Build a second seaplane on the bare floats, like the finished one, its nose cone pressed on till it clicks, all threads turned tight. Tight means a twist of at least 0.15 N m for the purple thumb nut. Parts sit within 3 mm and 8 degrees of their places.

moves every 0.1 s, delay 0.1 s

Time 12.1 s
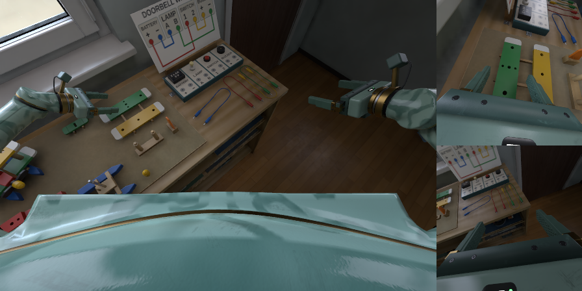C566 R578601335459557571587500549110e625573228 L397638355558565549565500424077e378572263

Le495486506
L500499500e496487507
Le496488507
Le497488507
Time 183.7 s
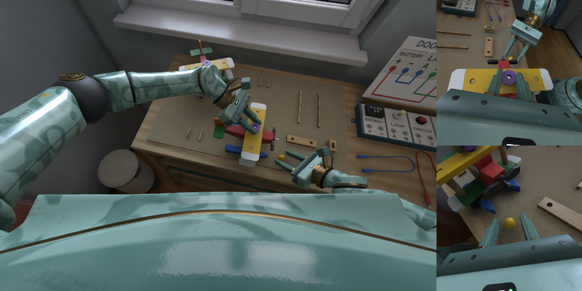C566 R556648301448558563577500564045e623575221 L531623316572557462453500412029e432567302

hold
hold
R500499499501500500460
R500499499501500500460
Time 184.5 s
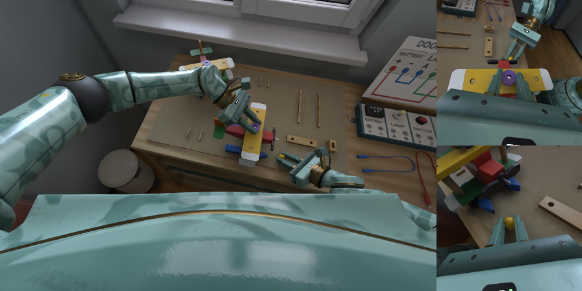C566 R555649302448557563577499564020e622576221 L531623316572558462453500412029e432567302

hold
hold
R500500500
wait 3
R501494500498502501500
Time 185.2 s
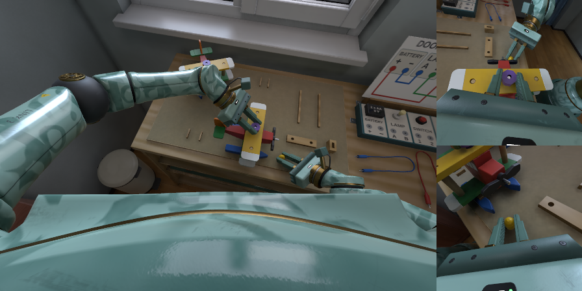C566 R555649301448558563577499564020e622576221 L531623316572557462453500412029e433567302

R501489501496505502500
R501488502492509505500e502496497
R501488504488514508500
R502488505484518510500
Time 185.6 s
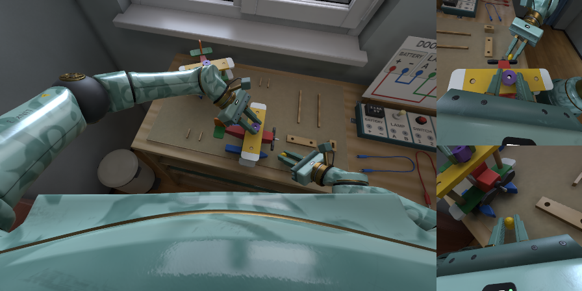C566 R556645302451560563583509556020e623575221 L531624316572557462453500412029e433567302

R503489505481521511500
R504492504480522512500
R504496503479523512500
R504498503479523513500e494509501
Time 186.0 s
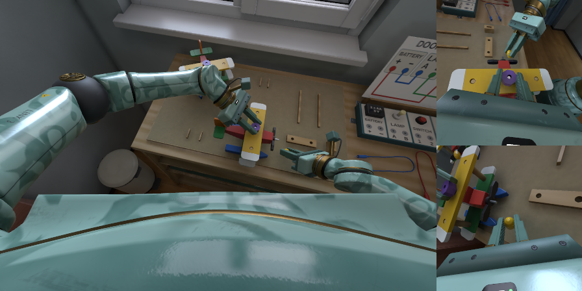C566 R557641304459570559591535522020e623575221 L531624316572558462453500412029e433567302

R504498503479523513500e494510502
R503498502479524513500e495509505
R503498502479523512500 Le501496502
R503498502479523512500
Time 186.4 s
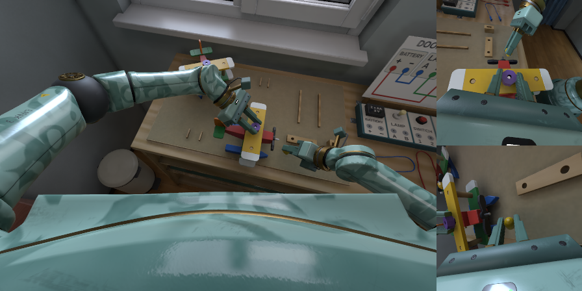C566 R559640305464579549582552476020e621578222 L531623316572557462453500412029e432567302

R503498502480523512500
R503498502480523512500
R503498502479523513500
R502497502479523513500
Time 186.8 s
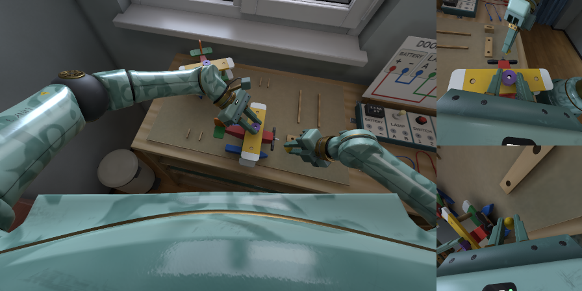C566 R560640306463585537557552436020e620580226 L531623316572557462453500412029e433566303

R502497502479523513500
R502497502479523513500e499502511
R501497502479523513500
R499497503479523512500
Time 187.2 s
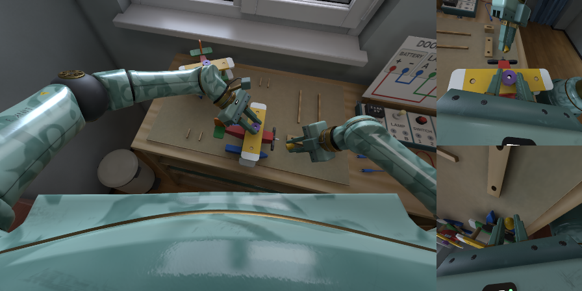C566 R561638307456587524521535409020e620580231 L531623316572557462453500412029e433566303

R497497505480522511500
R493497506483519510500
R491498506486516509500
R492499505490511507500
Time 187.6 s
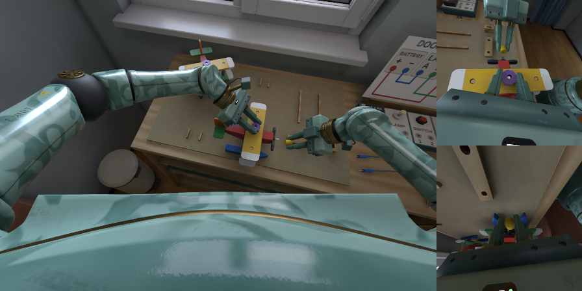C566 R559637309448584515487510401020e619581236 L531623316572557462453500412029e432566303

R494499504493507504500
R497499502497504502500
R498499500499502501500
hold
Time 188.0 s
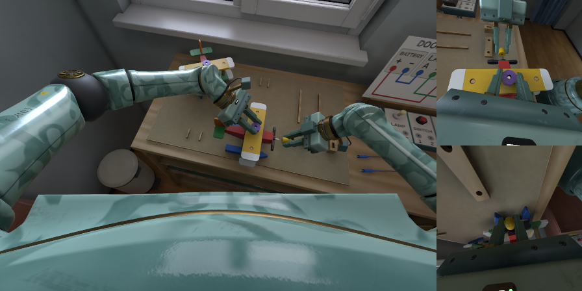C566 R557637311445582513477500403020e618582239 L531623316572557462453500412029e433566303

R500500500
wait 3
R499499500
R497499500
R496500500500500499500
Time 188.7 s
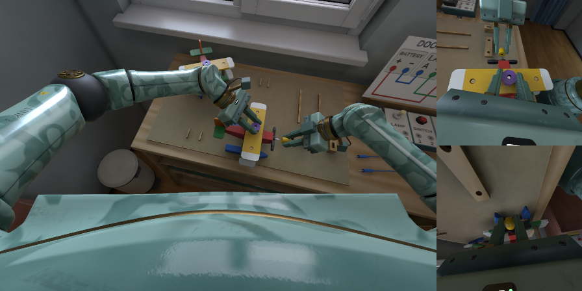C566 R557637311445582513477500403020e618583239 L531623316572558462453500412029e433566303

R496500500
R497499500
R498499500
R498500500
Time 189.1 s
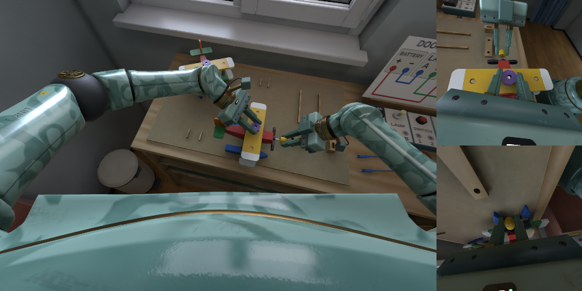C566 R555637311445583513477500403020e617583240 L531623316572557462453500412029e433566303

hold
R499500500
hold
R499499500
hold
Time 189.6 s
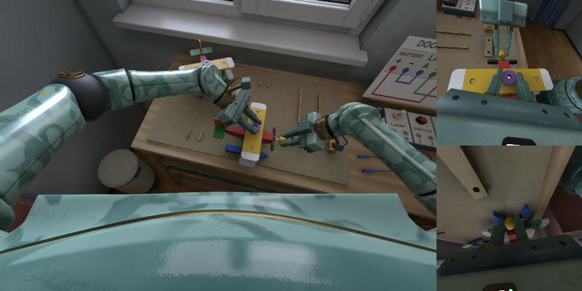C566 R555637312445583513477500403020e617584240 L531623316572557462453500412029e433566303

R499499500
R499499499
R499500499
hold
R499501500
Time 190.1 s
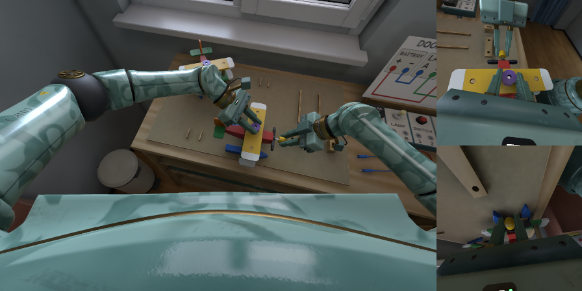C566 R554637311445583513477500403020e616584240 L531623316572557462453500412029e433566303

R498500500
hold
hold
hold
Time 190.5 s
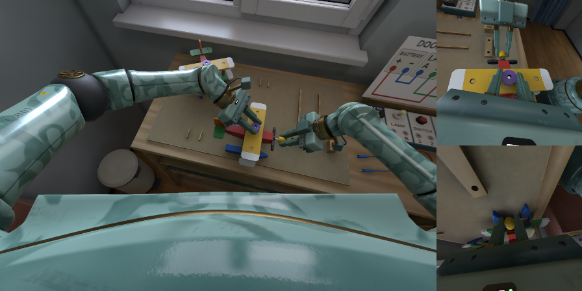C566 R554637312445583513477500403020e616584241 L531623316572558462453500412029e433566303

R498499501
R496499501
R494500501
R495500501
R496500501 L501500499
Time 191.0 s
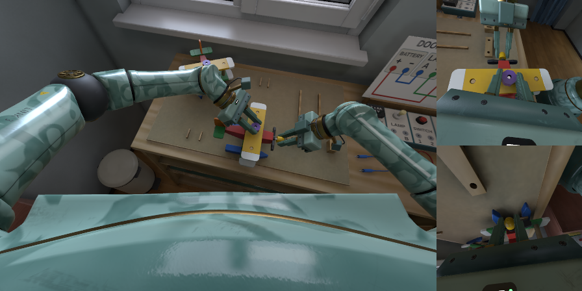C566 R552637312445583513477500403020e615585241 L531623316572558462453500412029e433566303

R496499501 L502501499
R497500501 L503501499
R496500501 L504501499
R494500501 L505502498
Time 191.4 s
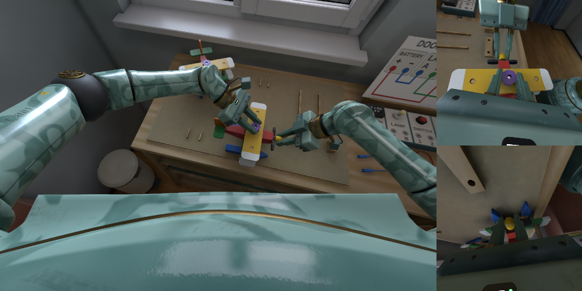C566 R551637312446583513477500403020e615585242 L531623316572558462453500412029e433566303

R493500501 L506502498
R491500502e493506501 L507502498
R490500502
L508503497
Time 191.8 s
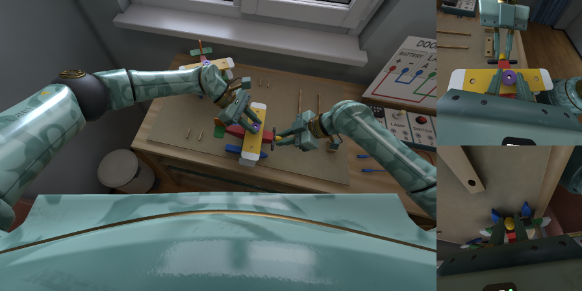C566 R551637313447584513477500403020e614586243 L531623317572558462453500412029e433566303

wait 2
R493500502 L506502498
R494500501 L505502498
R496500501 L504501498
R498500501 L502501499
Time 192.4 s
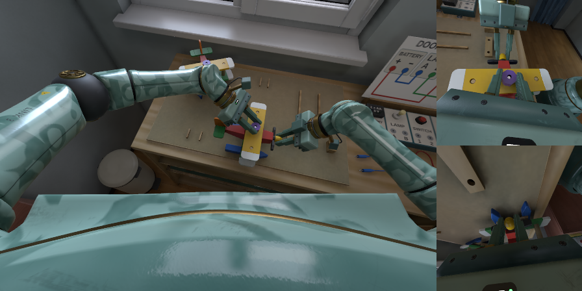C566 R551637313447584512477500403020e614586243 L531623316572558462453500412029e433566303

R500500500 L501500499
R501500500 L500500499
R502500500
hold
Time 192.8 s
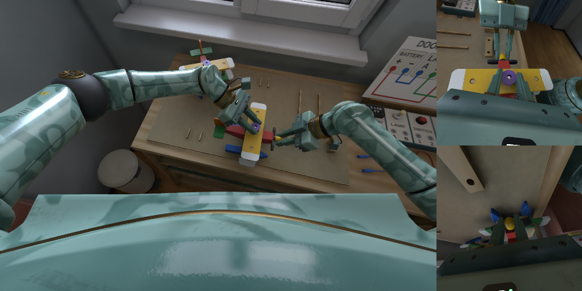C566 R551637312445583512477500403020e614586242 L531624316572558462453500412029e433566303

hold
R501500500
R500500500500501500516 L501500499500500500515
hold
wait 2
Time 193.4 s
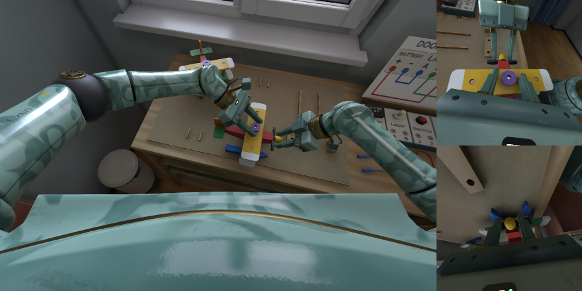C566 R551638312445583513477500403036e614586242 L531624316572557462453500412044e433566303

R501499500 L499498500
R506496499 L498492501
R512493497 L496484502
R515486495 L493475503
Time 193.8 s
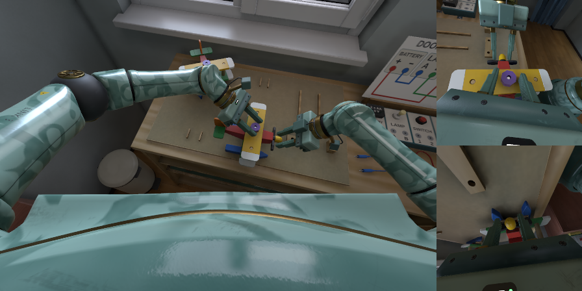C566 R552637312445583513477500403036e615585241 L531622316572558462453500412044e432565303

R517478495 L491468504
R515468496 L490465505
R511462497 L489466505
R508463498e514478502 L491473504
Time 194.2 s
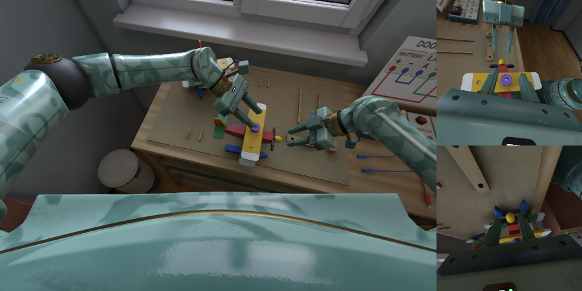C566 R559628311445583513476500403036e622577240 L527610318572558462453500412044e427558305

R507468498e511482501 L494481502
R505477498 L497490501
R503485499
R502492499 L500499500
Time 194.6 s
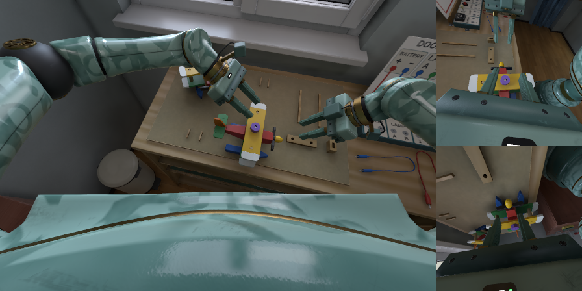C566 R562614310445583513476500403036e627568240 L525602319572558462453500412044e423553306

R501496499
hold
hold
hold
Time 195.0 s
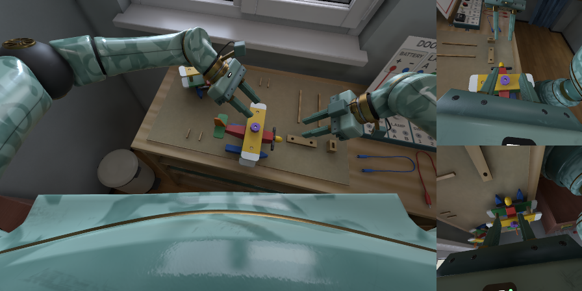C566 R562612310445583513477500403036e628566240 L525601319572558462453500412044e423553306

hold
hold
hold
hold
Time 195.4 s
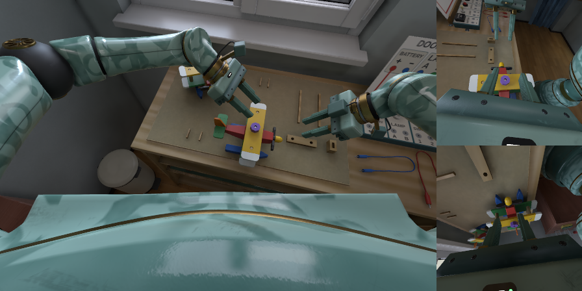C566 R562612310445583513477500403036e628566240 L525601319572558462453500412044e423553306

hold
hold
hold
hold
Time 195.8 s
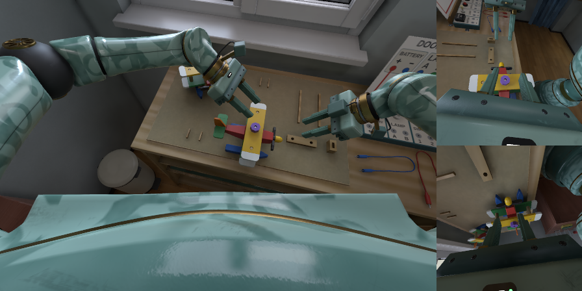C566 R562612310445583513477500403036e628566240 L525601319572558462453500412044e423553306

done
